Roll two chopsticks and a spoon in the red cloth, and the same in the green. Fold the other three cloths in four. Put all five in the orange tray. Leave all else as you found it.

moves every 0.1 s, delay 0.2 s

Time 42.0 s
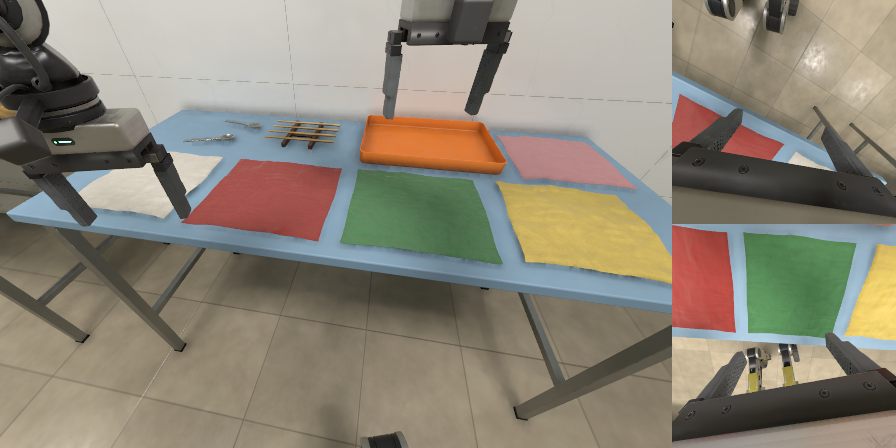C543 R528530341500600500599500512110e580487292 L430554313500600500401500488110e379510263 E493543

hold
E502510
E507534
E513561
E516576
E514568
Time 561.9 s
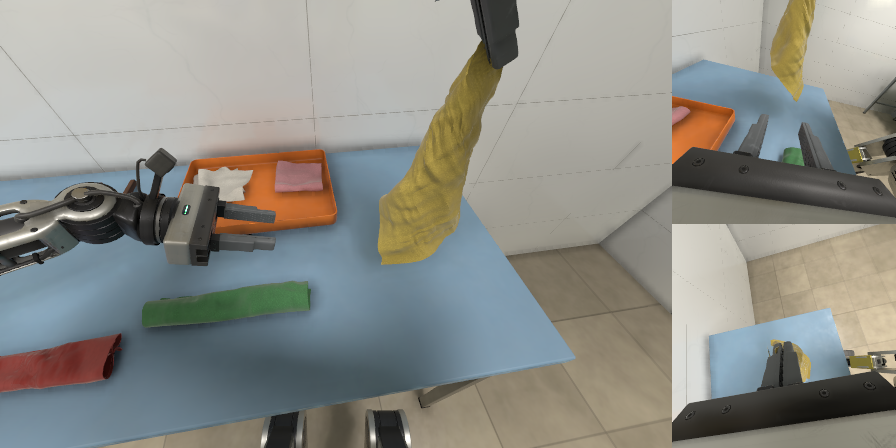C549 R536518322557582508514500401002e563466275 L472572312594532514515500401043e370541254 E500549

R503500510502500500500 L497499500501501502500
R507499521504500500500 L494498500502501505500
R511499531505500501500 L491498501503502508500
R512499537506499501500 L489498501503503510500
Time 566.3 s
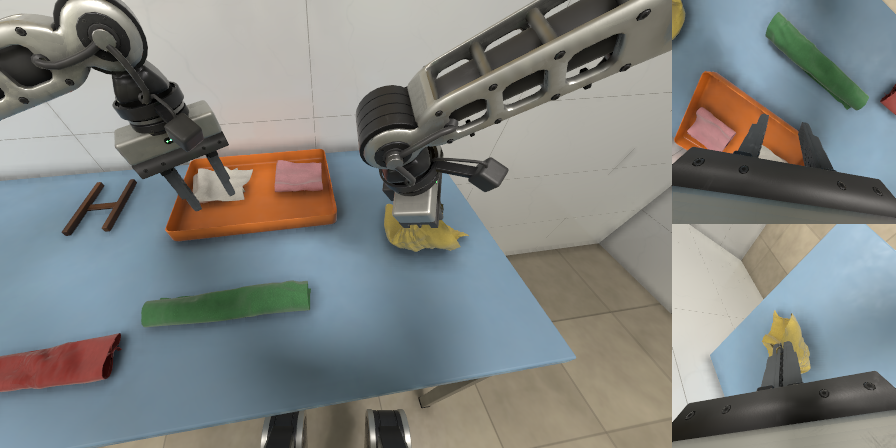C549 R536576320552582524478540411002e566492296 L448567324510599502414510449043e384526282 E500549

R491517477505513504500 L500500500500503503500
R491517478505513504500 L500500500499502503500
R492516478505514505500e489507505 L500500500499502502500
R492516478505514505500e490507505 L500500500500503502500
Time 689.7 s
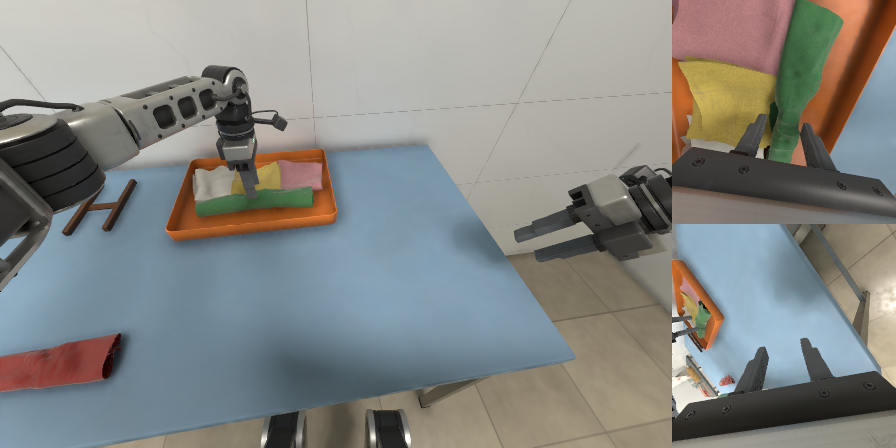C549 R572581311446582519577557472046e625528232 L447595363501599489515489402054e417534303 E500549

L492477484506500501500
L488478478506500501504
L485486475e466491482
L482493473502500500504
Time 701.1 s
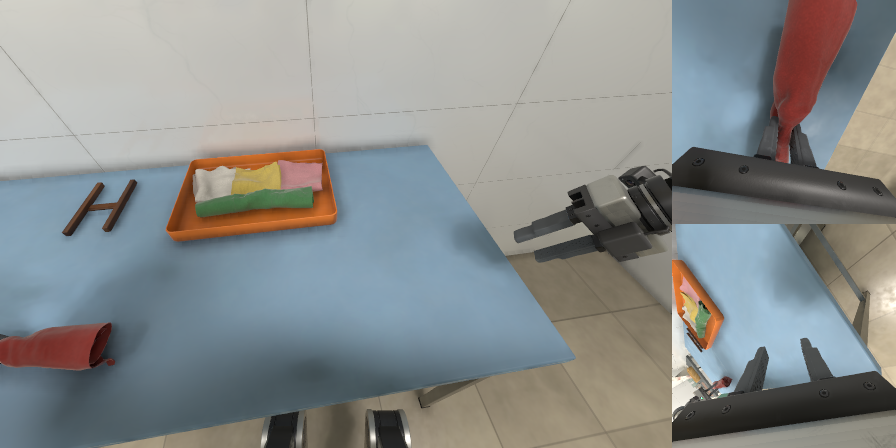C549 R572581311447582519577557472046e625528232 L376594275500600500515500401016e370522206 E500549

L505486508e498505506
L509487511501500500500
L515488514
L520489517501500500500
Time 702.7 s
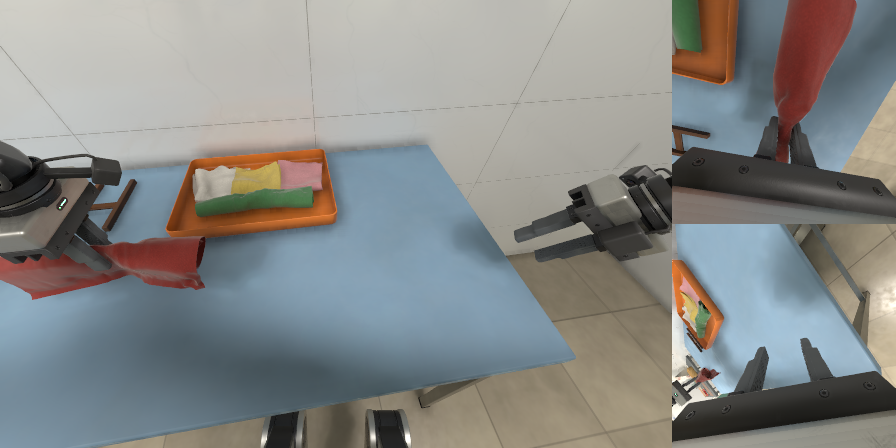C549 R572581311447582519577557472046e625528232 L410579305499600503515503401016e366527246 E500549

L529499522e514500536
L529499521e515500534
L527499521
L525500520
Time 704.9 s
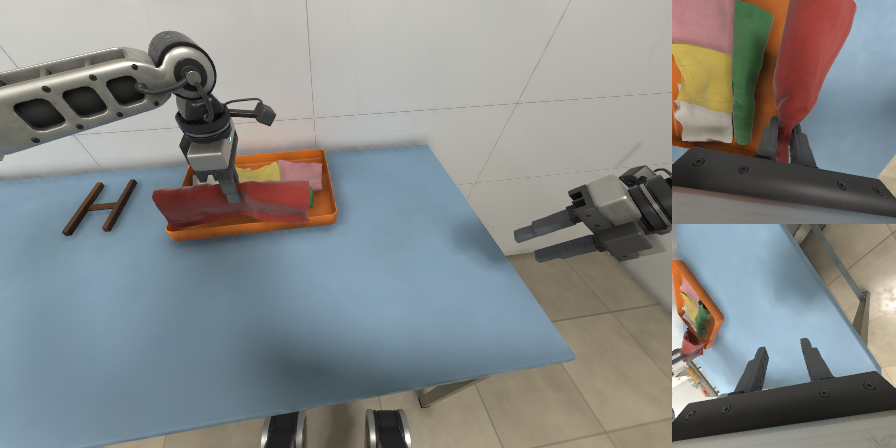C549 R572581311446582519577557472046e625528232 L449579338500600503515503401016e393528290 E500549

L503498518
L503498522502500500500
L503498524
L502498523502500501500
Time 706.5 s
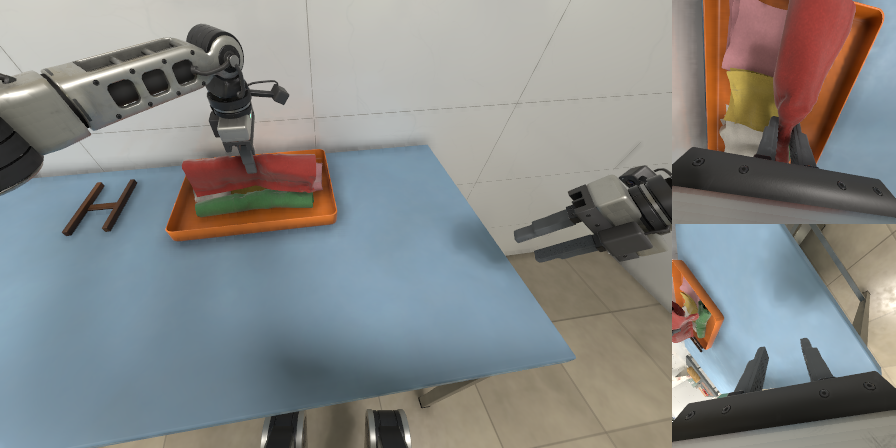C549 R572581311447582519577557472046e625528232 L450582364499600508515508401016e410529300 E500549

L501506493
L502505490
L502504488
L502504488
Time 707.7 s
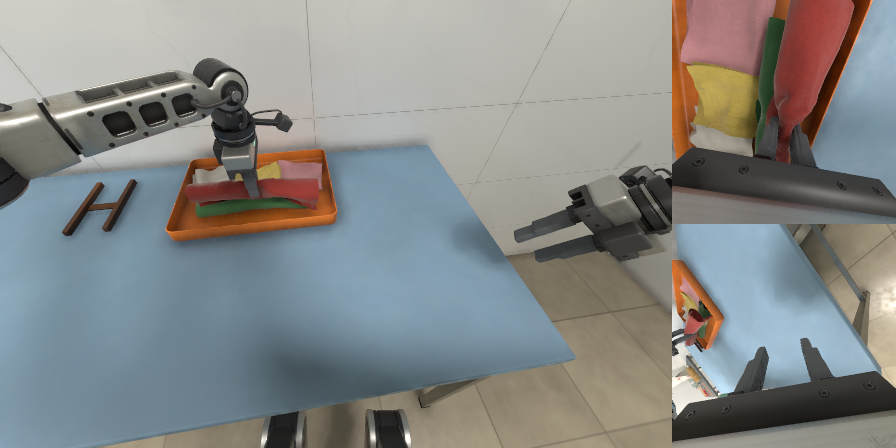C549 R572581311446582519577557472046e625528232 L452590354499600505515505401016e404533297 E500549

hold
L500501499
hold
hold
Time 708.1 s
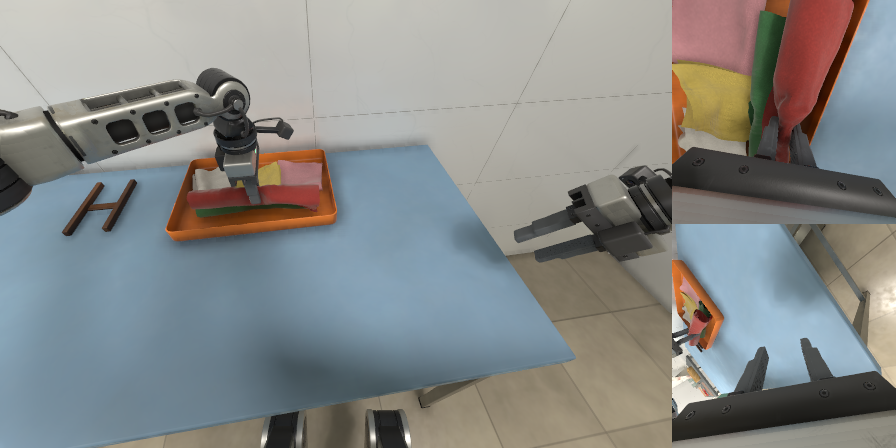C549 R572581311446582519577557472046e625528232 L452593353499600503515503401016e404534297 E500549

L500501499
L500503497499500500500
L501506496498500499500
L501508495
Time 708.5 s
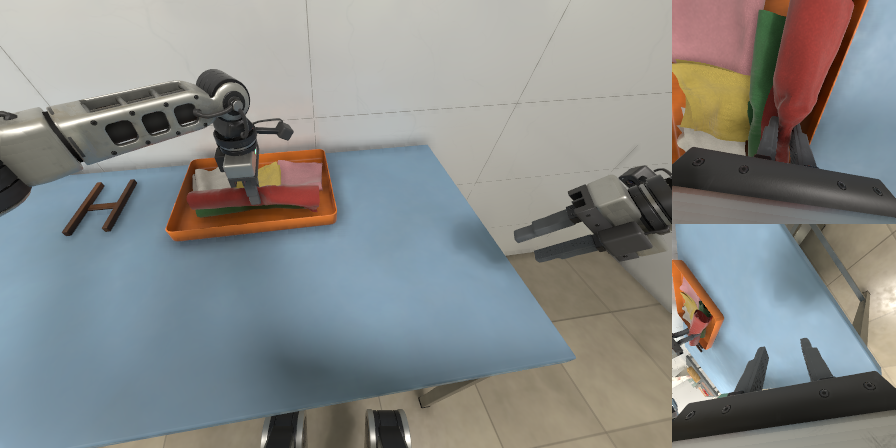C549 R572581311446582519577557472046e625528232 L452594352499600503515503401016e404534297 E500549

L501508495498500500500
L501508496498500500500
L501507497498500500500
L500507498497500499500
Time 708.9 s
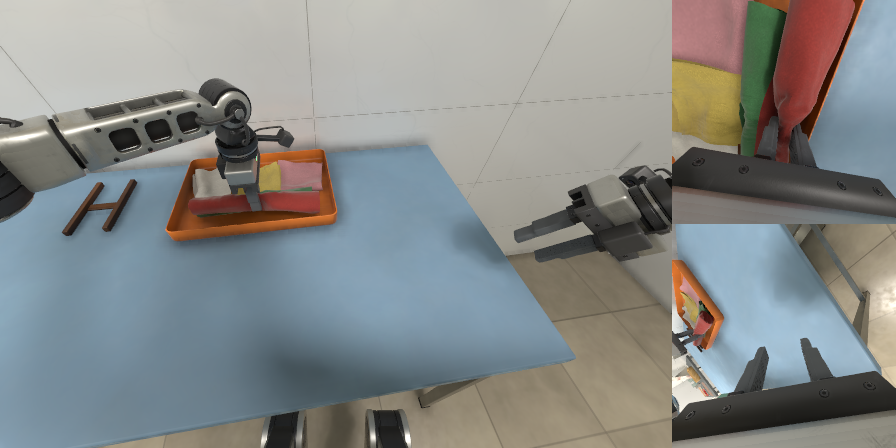C549 R572581311447582519577557472046e625528232 L452596350500600500515500401016e404536297 E500549

L500507498497500499500
L500508498497500500500
L500507498497500500500
L500506499497500499500
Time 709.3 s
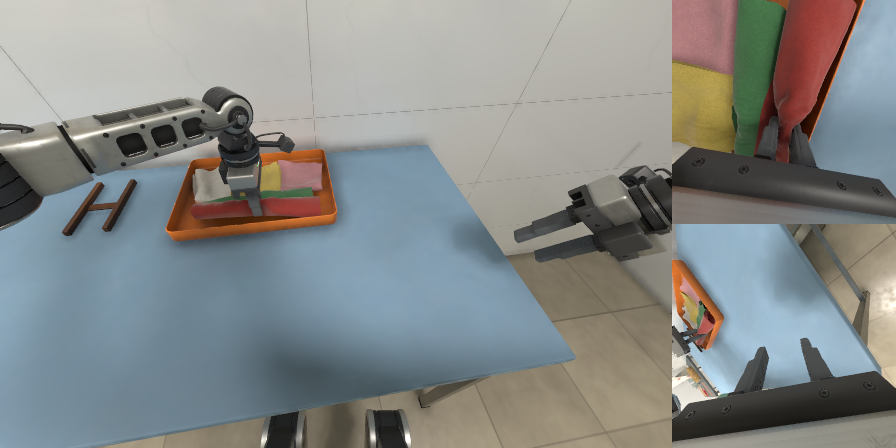C549 R572581311447582519577557472046e625528232 L453600349501600496515496401016e405538297 E500549

L500505500496500499500
L501505500496500499500
L501504500495500500500
L500504501495500500500
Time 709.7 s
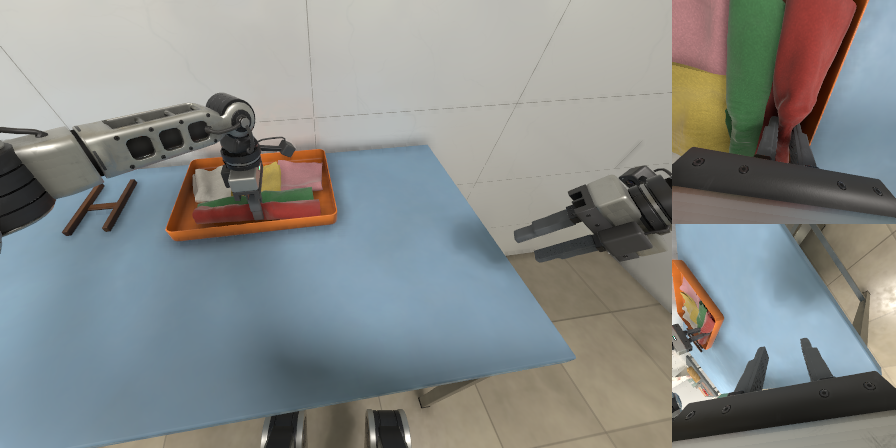C549 R572581311447582519577557472046e625528232 L453602349502600491515491402016e407539298 E500549

L500503501496500499500
hold
L500501500
L500501500
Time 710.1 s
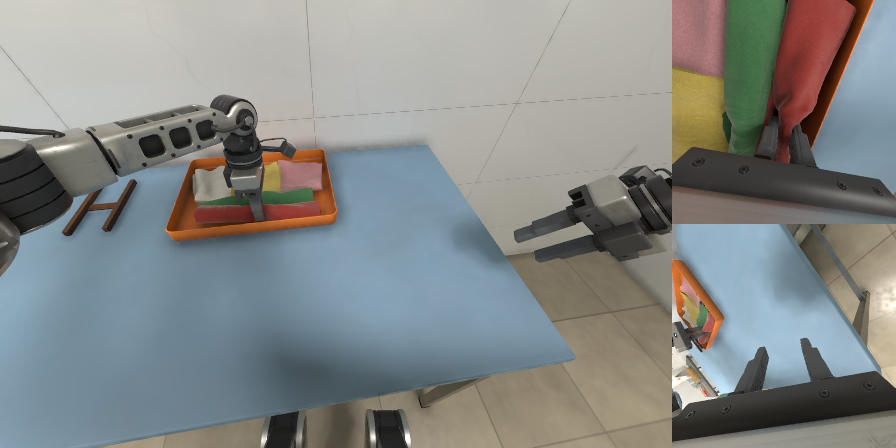C549 R572581311447582519577557472046e625528232 L453604349502599485515485402016e410540299 E500549

hold
hold
L500500501499500500500
L500499502498500500512
L500498502
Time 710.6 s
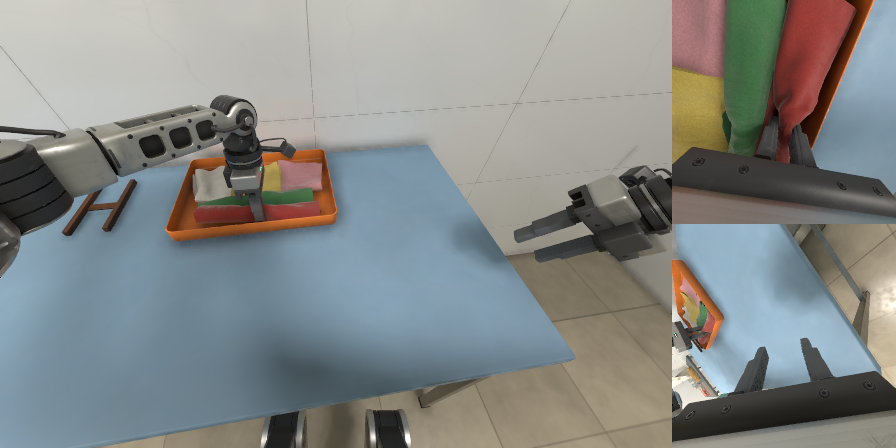C549 R572581311446582519577557472046e625528232 L453604349502599485515485402016e410540299 E500549

L499497502500500500503
L499497502
L499496502500500500504
L500496502
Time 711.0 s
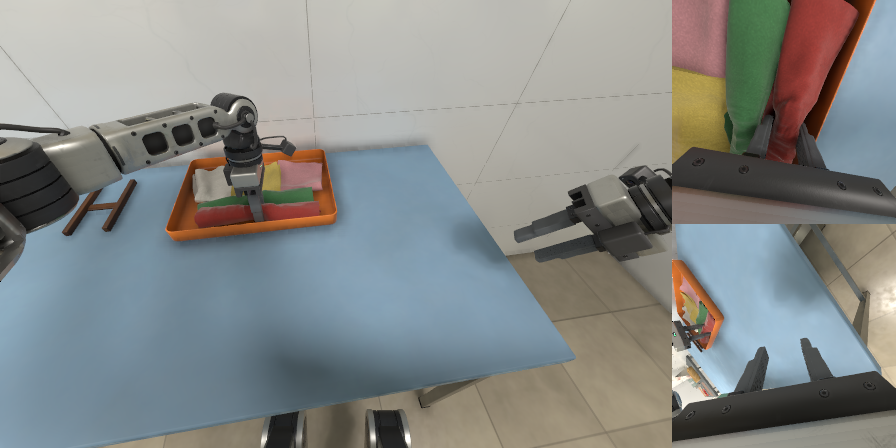C549 R572581311447582519577557472046e625528232 L453603350502599483515483403031e411539300 E500549

L500496502501500500503
L500496501
L500495501
L500496501
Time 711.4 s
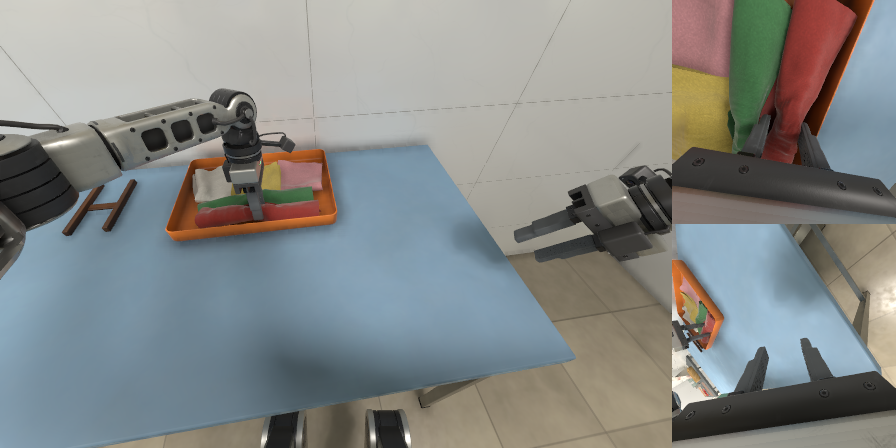C549 R572581311446582519577557472046e625528232 L452601351502599484515484402038e411539300 E500549

L500497500
hold
hold
hold
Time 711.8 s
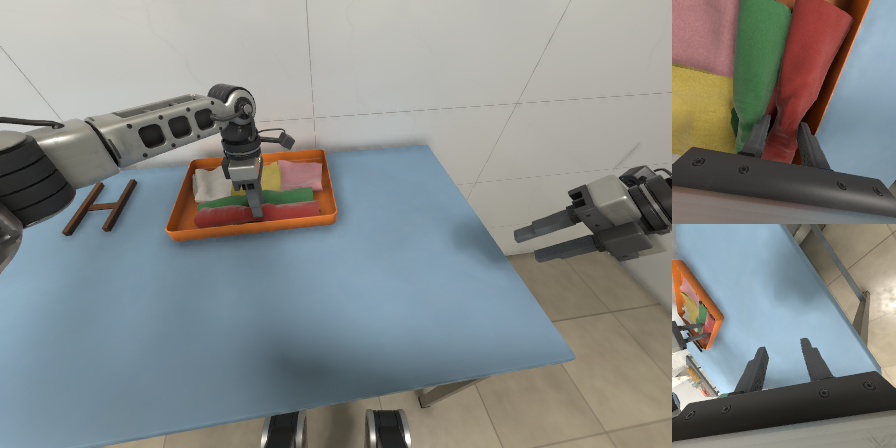C549 R572581311446582519577557472046e625528232 L452600351502599484515484402038e411538300 E500549

hold
L500500501501500500503
L500498502501500500507
L500494502501500500500
L500491501501500501503
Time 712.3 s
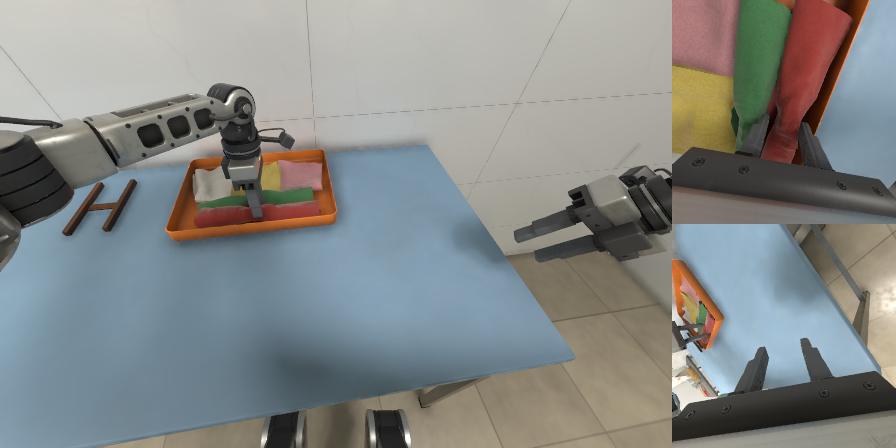C549 R572581311446582519577557472046e625528232 L452600351502599485515485402045e411538300 E500549

L500489501502500501500
L499486501502500500507
L500483500503500500500
L500481498506500501510
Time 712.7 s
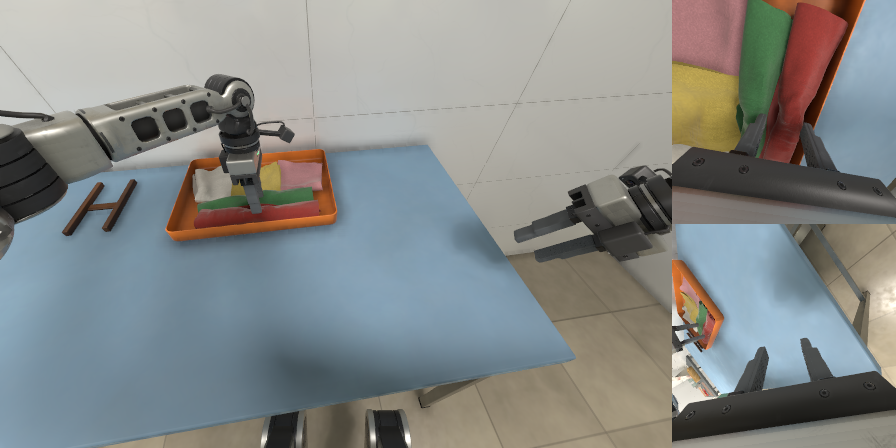C549 R572581311446582519577557472046e625528232 L452596352502599487515487402055e410536300 E500549

L499476496509500501500
L498472493510500502510
L498472491511500502500
L498473490512500502510e479483488
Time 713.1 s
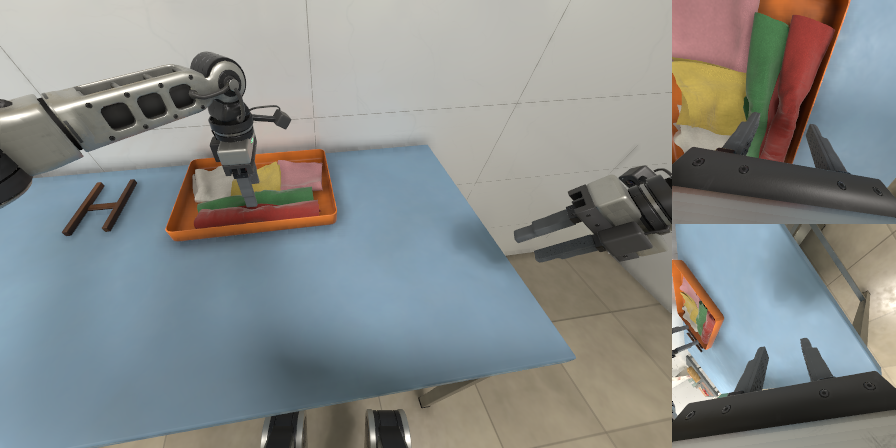C549 R572581311446582519577557472046e625528232 L452586350501600497515497401075e405532298 E500549

L497475488513500502500e479485487
L496477485512500502505
L496482487509500501500
L496488490506500501500
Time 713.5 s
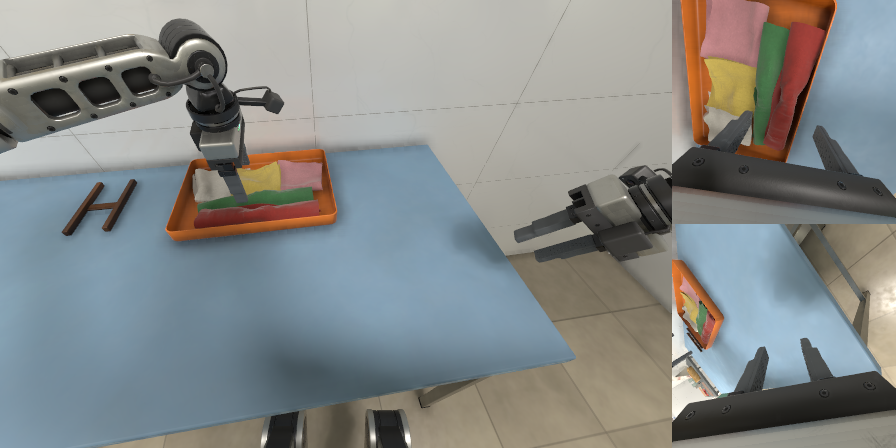C549 R572581311446582519577557472046e625528232 L451575346497599516514516402090e397526293 E500549

L498495495503500500500
L500499499501500500500
L500500500
hold
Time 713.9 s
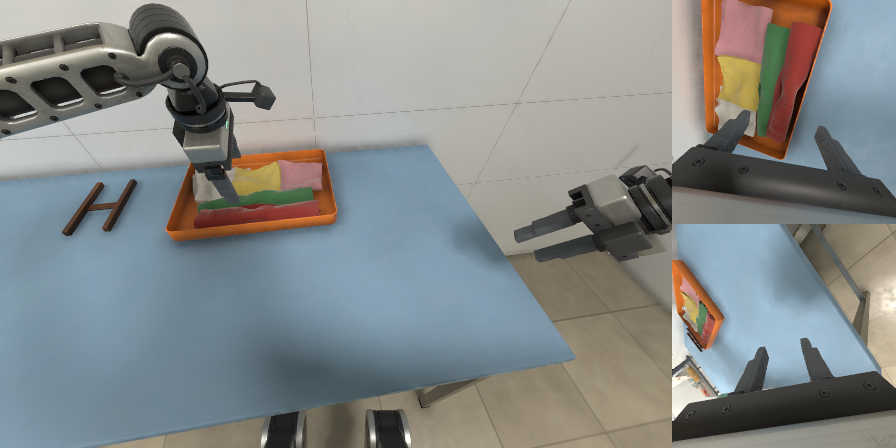C549 R572581311446582519577557472046e625528232 L450571342497597524514524404090e391524289 E500549

R500499500500500501509 L499500499500500500503
R501498500 L492499494499501500500
R501497499500500500516 L483497487498503500505
R500495499 L474495478498505501500
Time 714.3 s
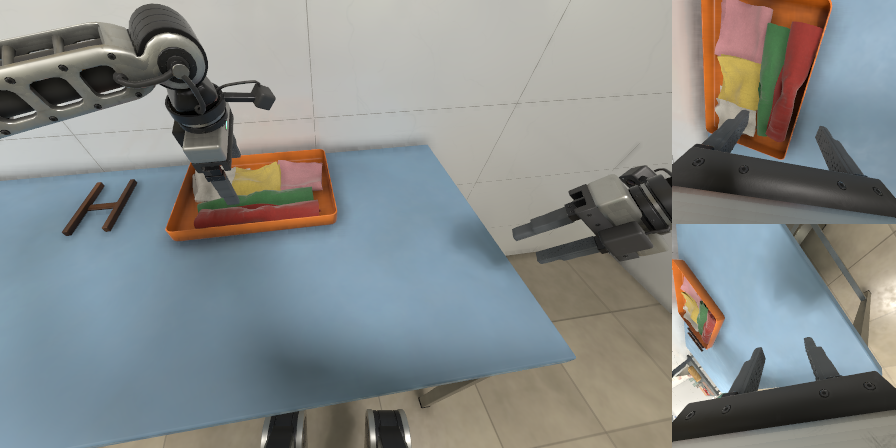C549 R572581311446582519577558472055e625528232 L449571342496597524514524404093e391524289 E500549

R500494498500500500517 L468494473498505501505
R501494498 L466495471497506501500
R501494499500500500516 L465495471497506501505
R501494499 L465496470497506501500
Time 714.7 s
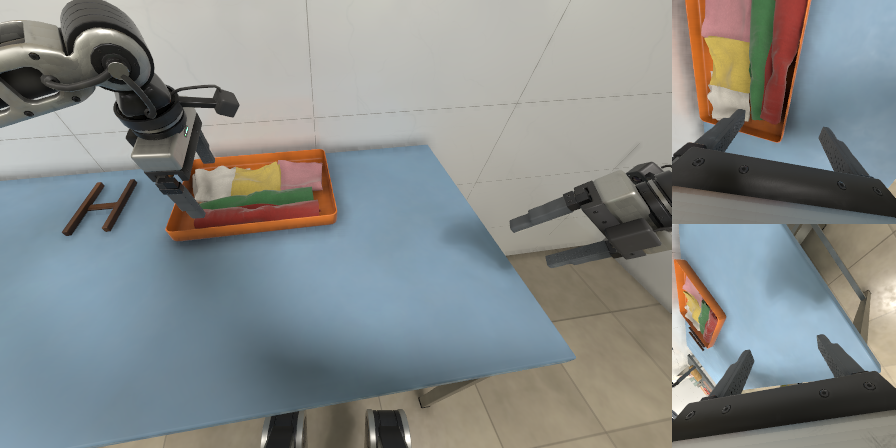C549 R572579310446582519577557472088e625528231 L437568332497598521507522403103e382523280 E500549

R501494498500500500506 L465497470497506501500
R501495498 L465499470498506501500
R500495499 L466500470498506501500
R500495499 L466500470498506501500
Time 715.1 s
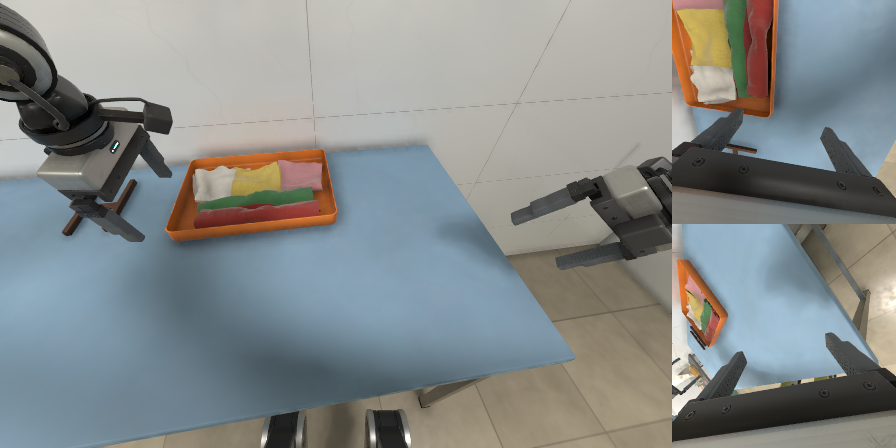C549 R573576309446582519577557472110e625528230 L422567319498598518498518402108e372524264 E500549

R500495499 L466500470498506501500
R501495499 L465500470498507501500
R501495499 L465500470499507501500
R501496499 L466500470499507501500
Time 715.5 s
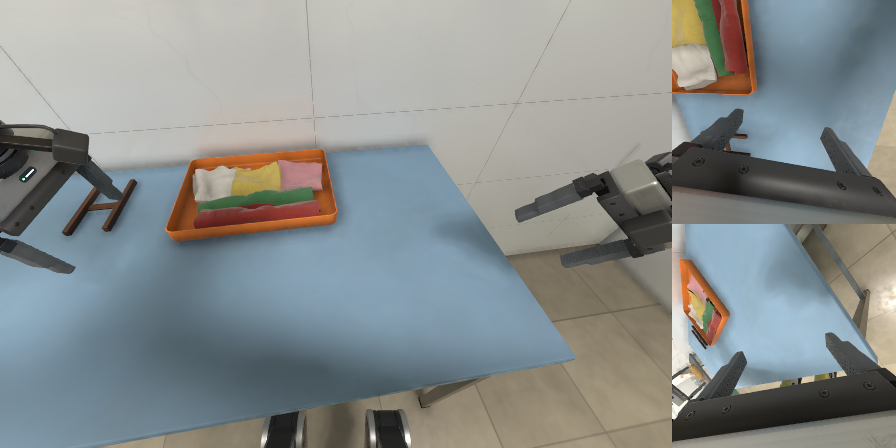C549 R573574309446582519577557472110e625528230 L408567306498599516488516402108e366525243 E500549

R500496499 L466500470499506501500
R500496499 L466500470498506501500e506505456
R501496499e499504500 L467500471498507501500e508507460
R501497499e499501499 L474500477499506501500e509505469
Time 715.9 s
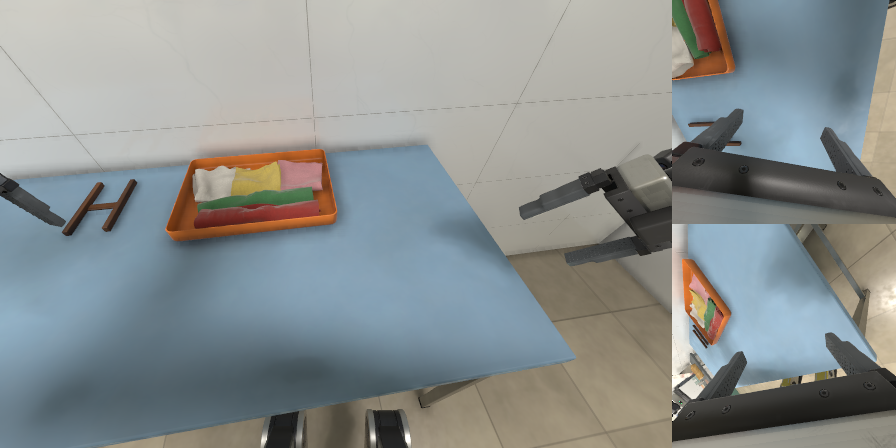C549 R573571309446582519577557472110e625528229 L391566292498599515477514404108e366525217 E500549

R500498500 L482500483499503501500e506501478
L491500492e503501489
R500500500 L497501498
hold
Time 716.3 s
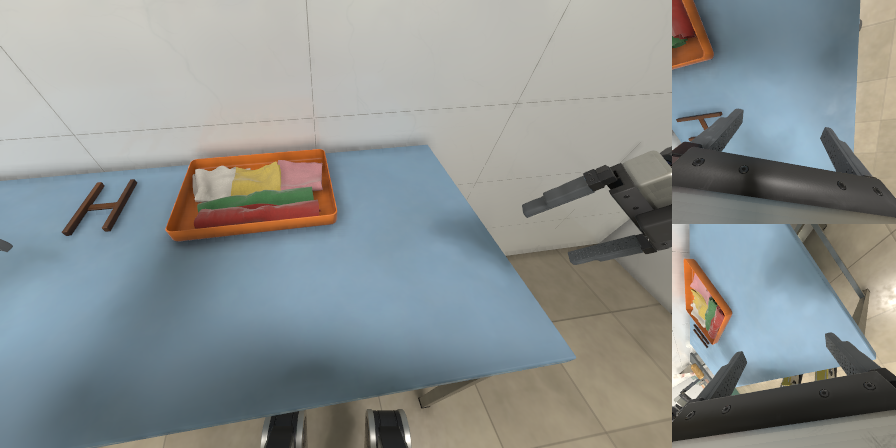C549 R573571308446582520577558472110e625529229 L383567284498599514472513405108e369527208 E500549

L500500500
L500500500500501500500
L500500500
L500500500500500500500
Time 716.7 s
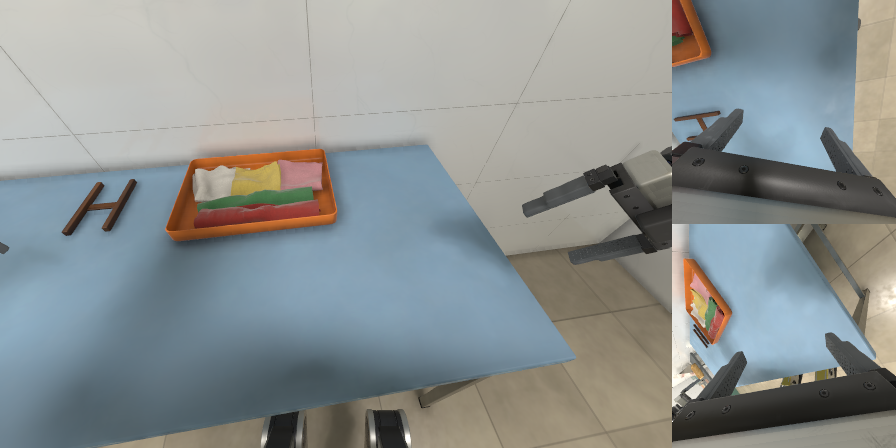C549 R573571308446582519577557472110e625529229 L382567284498599514472512405108e369527207 E500549

hold
hold
hold
hold
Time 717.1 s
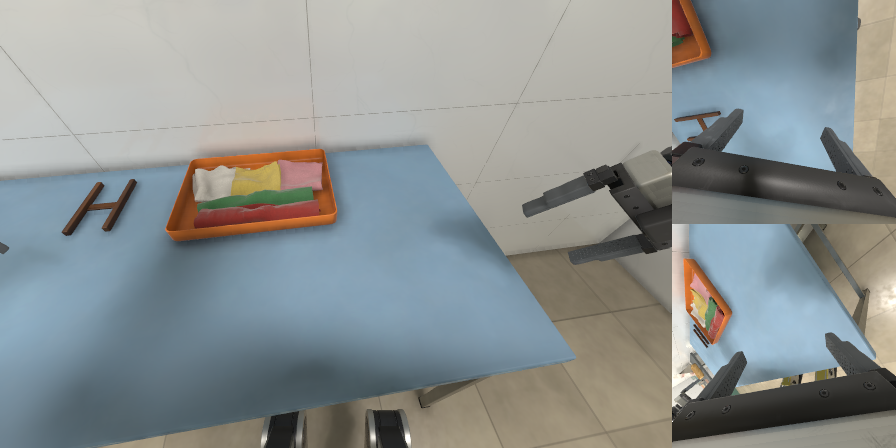C549 R573571308446582519577557472110e625529229 L382567284498599514471513405108e369527207 E500549

hold
hold
hold
hold
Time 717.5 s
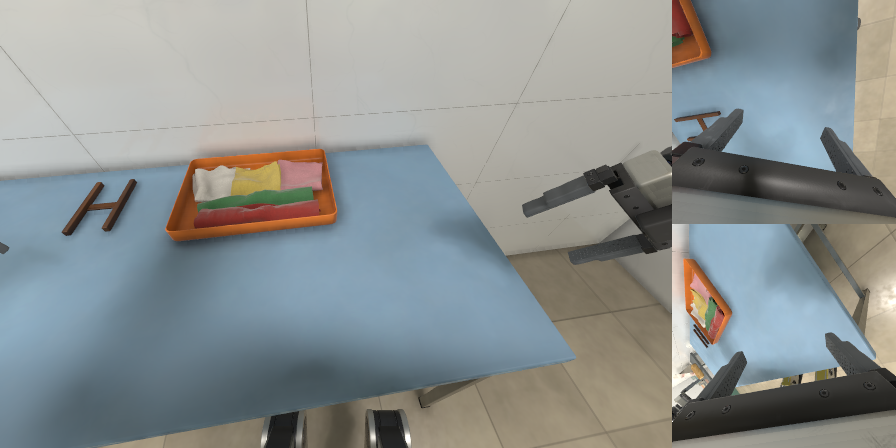C549 R573571308446582519577557472110e625529229 L382567284498599514471513405108e369527207 E500549

done
